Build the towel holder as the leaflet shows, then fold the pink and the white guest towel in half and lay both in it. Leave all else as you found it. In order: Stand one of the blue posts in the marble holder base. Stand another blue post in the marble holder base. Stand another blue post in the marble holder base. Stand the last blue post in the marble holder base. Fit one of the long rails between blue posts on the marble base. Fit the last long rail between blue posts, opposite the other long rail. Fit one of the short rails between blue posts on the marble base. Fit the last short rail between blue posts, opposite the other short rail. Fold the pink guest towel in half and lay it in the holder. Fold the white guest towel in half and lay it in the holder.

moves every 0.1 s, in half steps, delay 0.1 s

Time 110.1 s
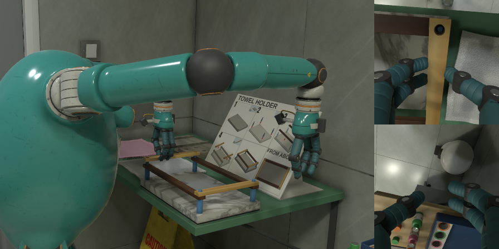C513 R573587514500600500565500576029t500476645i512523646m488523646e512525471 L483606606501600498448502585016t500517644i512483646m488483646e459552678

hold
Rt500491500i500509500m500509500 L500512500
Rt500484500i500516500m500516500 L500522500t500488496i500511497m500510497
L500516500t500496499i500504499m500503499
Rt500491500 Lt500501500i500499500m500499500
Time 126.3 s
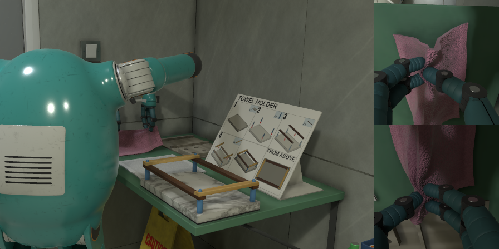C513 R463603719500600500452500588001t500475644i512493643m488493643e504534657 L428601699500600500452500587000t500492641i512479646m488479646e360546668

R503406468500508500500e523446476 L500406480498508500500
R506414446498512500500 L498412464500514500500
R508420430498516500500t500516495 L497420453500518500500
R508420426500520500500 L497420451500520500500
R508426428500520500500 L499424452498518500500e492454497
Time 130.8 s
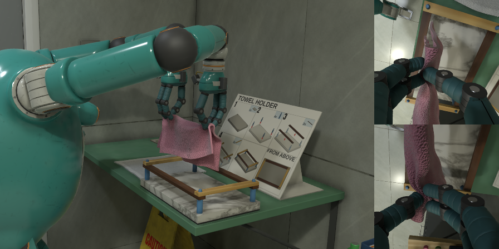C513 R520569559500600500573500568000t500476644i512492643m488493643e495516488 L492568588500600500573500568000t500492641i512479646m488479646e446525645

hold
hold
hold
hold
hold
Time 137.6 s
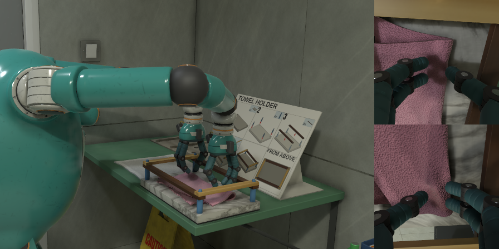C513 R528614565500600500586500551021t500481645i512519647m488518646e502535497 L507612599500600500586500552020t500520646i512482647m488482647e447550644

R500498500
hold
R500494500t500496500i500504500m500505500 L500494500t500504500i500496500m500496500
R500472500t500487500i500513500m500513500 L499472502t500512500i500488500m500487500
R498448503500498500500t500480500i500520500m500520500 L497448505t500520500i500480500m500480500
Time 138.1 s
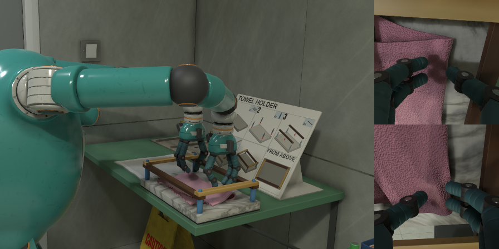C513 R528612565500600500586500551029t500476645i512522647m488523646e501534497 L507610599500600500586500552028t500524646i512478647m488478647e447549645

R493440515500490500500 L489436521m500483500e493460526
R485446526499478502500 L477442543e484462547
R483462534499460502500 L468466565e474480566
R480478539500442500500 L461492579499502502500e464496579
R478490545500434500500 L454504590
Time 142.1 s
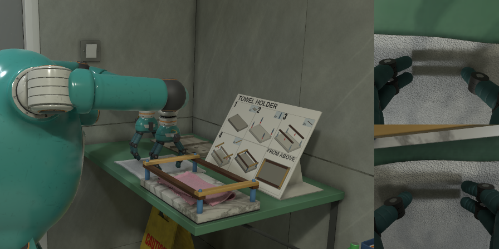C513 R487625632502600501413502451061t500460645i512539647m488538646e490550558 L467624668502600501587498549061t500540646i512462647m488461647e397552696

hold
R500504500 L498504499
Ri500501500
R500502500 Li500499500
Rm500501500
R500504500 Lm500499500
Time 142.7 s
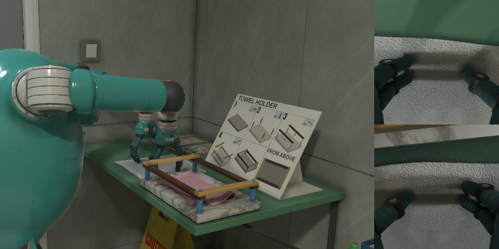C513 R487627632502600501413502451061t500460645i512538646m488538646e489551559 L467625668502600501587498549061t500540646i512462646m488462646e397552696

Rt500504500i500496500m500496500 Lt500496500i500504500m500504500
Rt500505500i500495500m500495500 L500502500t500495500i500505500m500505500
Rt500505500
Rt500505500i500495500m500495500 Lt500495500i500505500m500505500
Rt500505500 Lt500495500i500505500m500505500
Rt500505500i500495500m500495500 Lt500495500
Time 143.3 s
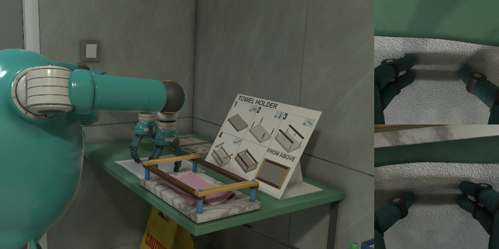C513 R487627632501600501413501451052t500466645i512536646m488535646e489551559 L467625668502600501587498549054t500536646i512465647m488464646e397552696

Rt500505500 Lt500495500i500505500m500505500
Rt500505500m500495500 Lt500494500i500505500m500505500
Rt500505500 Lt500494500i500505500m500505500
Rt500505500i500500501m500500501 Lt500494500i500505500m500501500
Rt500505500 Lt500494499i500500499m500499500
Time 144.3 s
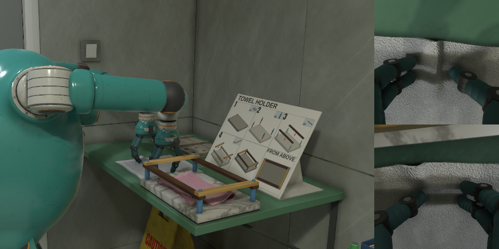C513 R487627632501600501413501451038t500480646i512536647m488535647e489551559 L467625668502600501587498549040t500524646i512467647m488465647e397552696

Rt500506500 Lt500494500
Rt500506500 Lt500494500
Rt500506500 Lt500494499
Rt500506500 L499504502t500493499
Rt500506500 Lt500494499
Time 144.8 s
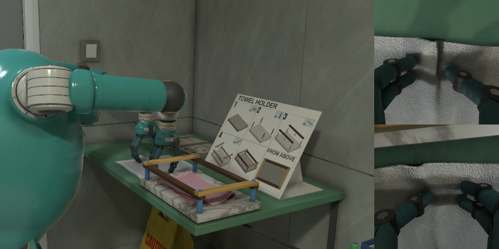C513 R487627632501600501413501451030t500488646i512537647m488535647e489551559 L467625668502600501587498549034t500517646i512466647m488465647e397552696

Rt500507500 Lt500494500
Rt500507499 Lt500495500
Rt500507499 Lt500495500
Rt500506497i500496499m500495499 Lt500494499
Rt500513493i500488498m500488498 Lt500493499
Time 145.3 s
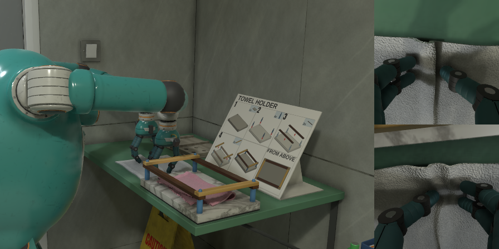C513 R487627632501600501413502451022t500496646i512537647m488535647e489551559 L467625668502600501587498549029t500512646i512466647m488465647e397552696

Rt500519489i500482497m500481496 Lt500493499
R504504500t500517489i500482496m500481495 Lt500494500
Rt500512493i500486497m500485496 Lt500494500
Rt500508496i500489497m500487497 Lt500494499
Ri500490498 Lt500491495i500508499m500507499
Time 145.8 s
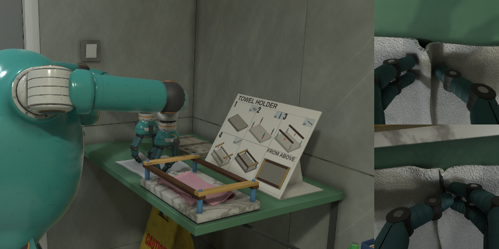C513 R487627632502600501413502451000t500512638i512523644m488524645e489551559 L467625668502600501587497549023t500505647i512466647m488465647e397552696

Ri500489498m500486497 Lt500483490i500515497m500515497
Lt500480487i500520495m500520496
Lt500485491i500517496
Ri500489497m500485496 Lt500489494i500513497m500512497
Li500513497
Rm500485495 Lt500489494
Li500515496m500513497
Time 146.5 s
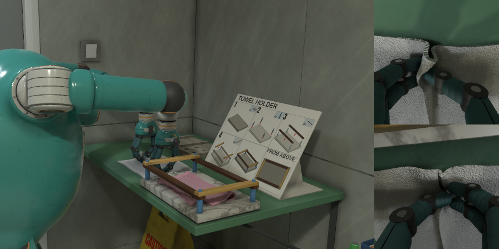C513 R487627632502600501413502451000t500510640i512522645m488523646e489551559 L467626668502600501587498549000t500492641i512476645m488476645e397552696

hold
R502502501 L500500500
R501496503 L501492498
R500486504 L504482498
R500468504499498502500i500489497 L504468498499500502500
R499458502498500503500 L501460498498500503500t500488492
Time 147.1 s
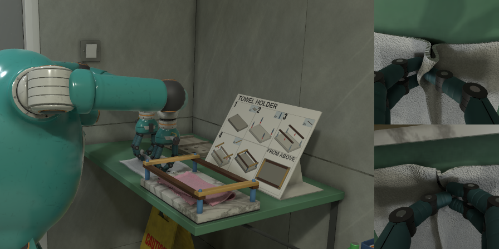C513 R487623633501600501413501450000t500509640i512518644m488522646e489549559 L467622668501600501587498549000t500493641i512477645m488477645e398551696

R500470500 L501472498498500503500m500513496
R500490500499500502500m500487496 L500490500
hold
Ri500494498
Rt500509493m500487496
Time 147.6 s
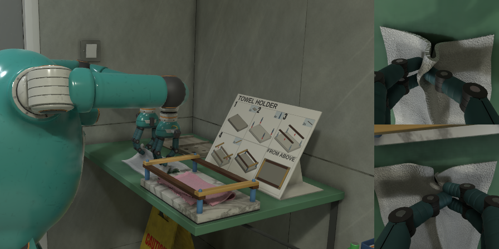C513 R487620633500600500413500451000t500510640i512515644m488520645e489548559 L467618668500600500587500549000t500493641i512477646m488477645e398549696

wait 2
Rt500499498i500499499m500492497
Rt500482503i500505502m500499500
Rt500470504i500509503m500504501
Rt500474505i500509503m500507502
Rt500481502
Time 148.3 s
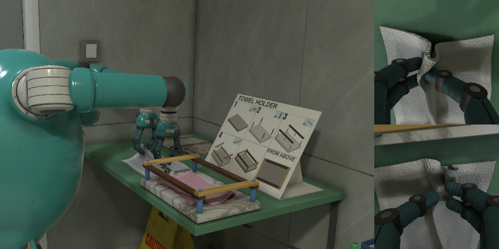C513 R487620633500600500413500451020t500485644i512522646m488522646e489548559 L467618668500600500587500549000t500493641i512477646m488477645e398549696

Rt500490501
Rm500501500
Ri500501500
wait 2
R500510496
R502522494
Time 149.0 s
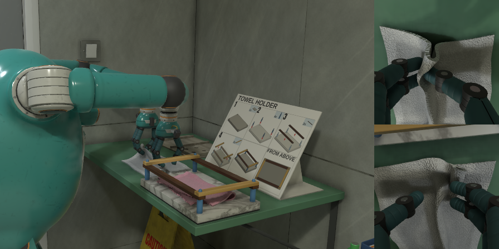C513 R487620633500600500413500451032t500475645i512524647m488525646e489548559 L467618668500600500587500549000t500493641i512477646m488477645e398549696

R502528497
R500526500
R500524500 L500500500
R501520498
R500512500
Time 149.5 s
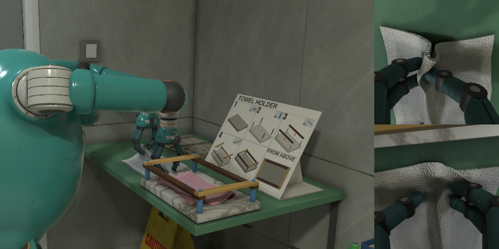C513 R487626632500600500413500451032t500475645i512524647m488524646e489552559 L467618668500600500587500549000t500493641i512477646m488477645e398549696

Rm500501501
hold
hold
R500504500m500502502
R500502500t500504500i500497500m500498501
Rt500505500i500496500m500496501
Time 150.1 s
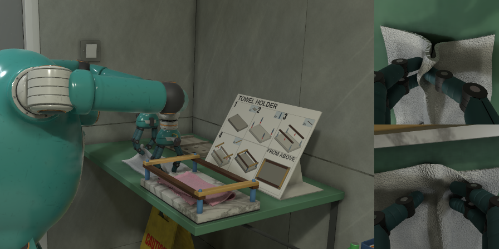C513 R487626632499600500413499451032t500475646i512524646m488523646e489552559 L467618668500600500587500549000t500493641i512477646m488477645e398549696

Rt500505500i500496500m500496500
R502504501t500505500i500496500m500495500
Rt500505500i500496500m500495500
Rt500505500i500496500
Rt500505500i500496500m500495500
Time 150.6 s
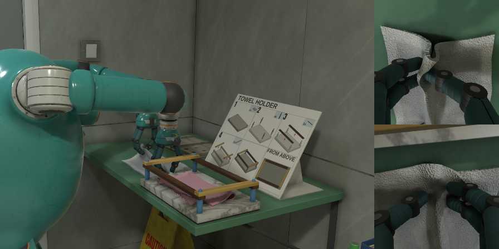C513 R487626632500600500413499451019t500483645i512519646m488519646e489552559 L467618668500600500587500549000t500493641i512477646m488477645e398549696

Rt500505500i500496500m500495500
Rt500505500i500496500
Rt500505500i500496500m500495500
Rt500505500i500496500m500495500
Rt500506500i500496500m500495500
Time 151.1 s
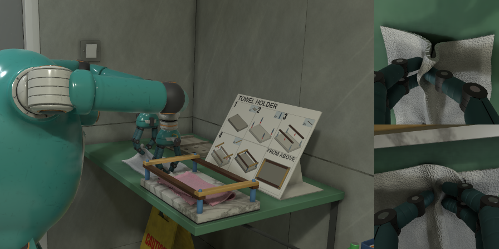C513 R487627632500600500413500451007t500489646i512514646m488513647e489552559 L467618668500600500587500549000t500493641i512477646m488477645e398549696

Rt500506500i500496500m500495500
Rt500506499i500495500m500494499
Rt500502499i500495500m500493499
Ri500494500m500497499
Ri500493499
Ri500492499
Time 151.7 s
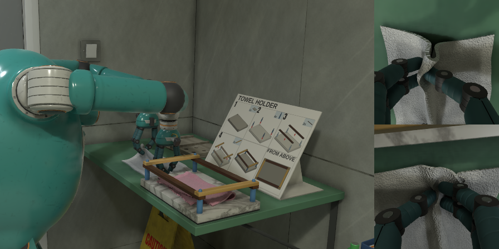C513 R487626632500600500413500450002t500490647i512509648m488511647e489552559 L467618668500600500587500549000t500493641i512477646m488477645e398549696

Rt500504499i500496499m500497499
Rt500512495i500491496m500491497
Rt500520489i500484492m500484493
Rt500526485i500480489m500480490
Rt500525486m500481491
Ri500481490
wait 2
R499494502
R498482503 L500500500
R498466503
R499458502
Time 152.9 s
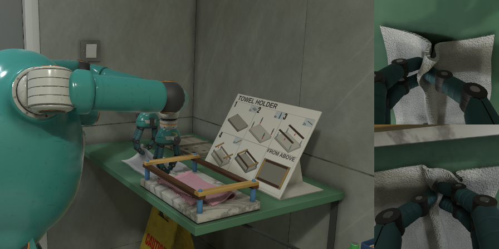C513 R487624633500600500413500450000t500492646i512508647m488509647e489550559 L467618668500600500587500549000t500493641i512477646m488477645e398549696

R500472500
hold
hold
hold
R499468502e503474499 L500470500e499478502
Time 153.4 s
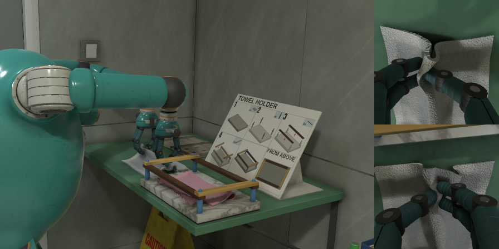C513 R487619633500600500413500451000t500492646i512508647m488509647e490548559 L467618668500600500587500549000t500493641i512477646m488477645e398549696

R499436502 L501436498
R500412500 L501410498
R498404499 L501402498
R499398502 L503398499
R500396500e494440498 L501398498
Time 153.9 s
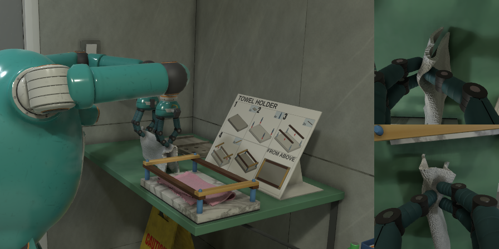C513 R487596633500600500413500451000t500492646i512508647m488509647e490535558 L467595668500600500587500549000t500493641i512477646m488477645e398538696

R499398497e493440496 L500398496
R498398492e493444493 L501396491
R497406475e501450479 L499404476
R495410456e510450462 L498412456
R492436431 L494438432
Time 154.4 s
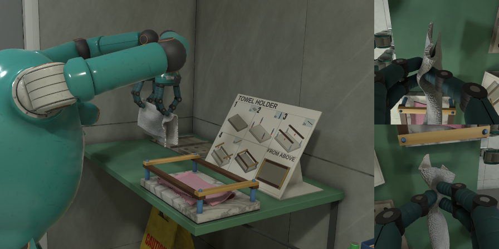C513 R486570628500600500413500451000t500492646i512508647m488509647e490520553 L467569662500600501587500549000t500493641i512477646m488477645e400527694

R488458411500502500500 L492458412500502500500e531474482
R488486400 L490484401e536482478
R488504397 L492502398499502502500e542490475
R492512398499502502500 L495510397
R497516398 L498516399
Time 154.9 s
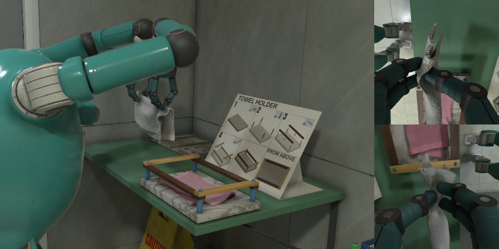C513 R483566602500600501412501452000t500492646i512508647m488509647e498517529 L464565637500600501588500548000t500493641i512477646m488477645e411522687

R502514397 L505514399498502499500
R508514396498502499500e505504396 L511514398
R514514397e497502394 L517514399500502500500
R520514399499502502500e490506394 L522514400
R524516399499502502500e483510394 L528514401500502500500
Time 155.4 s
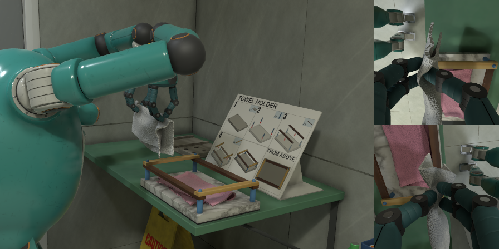C513 R486570574500600500412500453000t500492646i512508647m488509647e499519500 L467568609500600501588500547000t500493641i512477646m488477645e429522672

R529514402e474508396 L531514403
R530512405500502500500 L533512405498502499500
R529514407 L532512409
R525512421498502499500 L528512423500502500500e535496430
R518508443 L521508442
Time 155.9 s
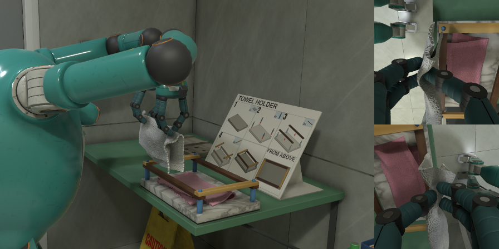C513 R493573549500600501411501455000t500492646i512508647m488509647e490521474 L476572584500600501589500545000t500493641i512477646m488477645e443522651

R509504470 L512504470
hold
R502500501
L499500502
hold
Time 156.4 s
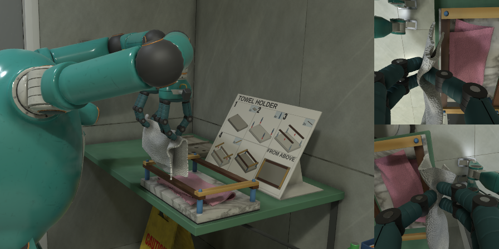C513 R494574545500600500411500455000t500492646i512508647m488509647e488521470 L477573580500600500589500545000t500493641i512477646m488477645e444522648

hold
hold
hold
hold
hold
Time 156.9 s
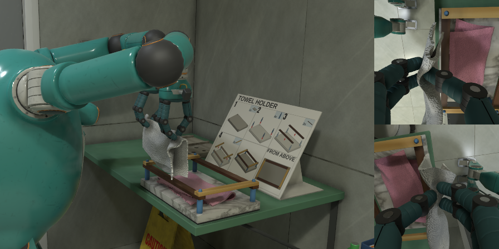C513 R495574545500600500411500455000t500492646i512508647m488509647e488521470 L477573580500600500589500545000t500493641i512477646m488477645e444522648

hold
hold
hold
hold
hold
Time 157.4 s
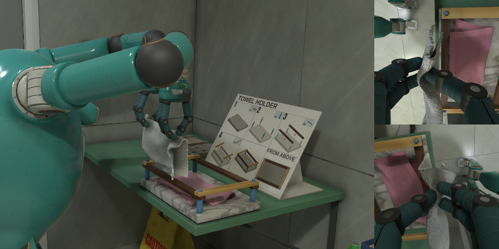C513 R495574545500600500411500455000t500492646i512508647m488509647e488521470 L477573580500600500589500545000t500493641i512477646m488477645e444522648

hold
hold
hold
hold
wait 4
R503528499 L503530499
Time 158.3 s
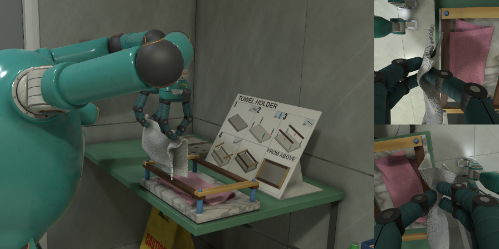C513 R495574545500600500411500455000t500492646i512508647m488509647e488521470 L477573580500600500589500545000t500493641i512477646m488477645e444522648

R506560499 L504560500
R511576502 L509576501
R518572509500498500500e512524508 L517574506501498498500
R531562518 L531564518
R545546526 L544546528
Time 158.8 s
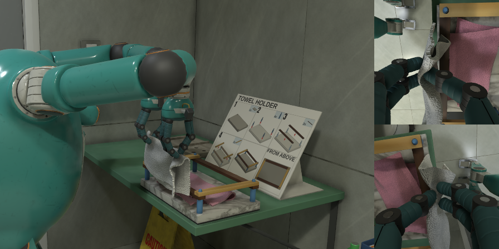C513 R498590546500600500411500454000t500492646i512508647m488509647e491528472 L480589581500600501589500546000t500493641i512477646m488477645e446532648

R553536532 L550536532
R555534533 L554536535
R553534532 L553534532
R552534531 L550534530e503516495
R547536530 L547536530e503516492
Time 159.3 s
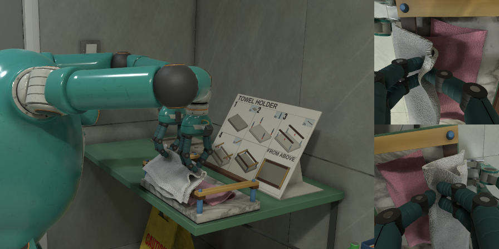C513 R512600554500600499411500454000t500492646i512508647m488509647e497535482 L494599590500600501589500546000t500493641i512477646m488477645e447539648

R545536529 L547536530e504520491
R541534524 L542536527e503520488
R535534520 L534536522
R532532521 L530530519
R527530517 L525530516
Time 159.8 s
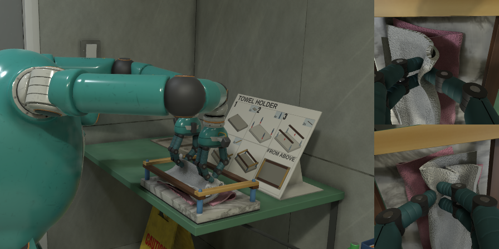C513 R523609561500600500411500454000t500492646i512508647m488509647e500542491 L505608597500600501589500546000t500493641i512477646m488477645e448544644

R515518510 L515520510
hold
R500500500
hold
hold
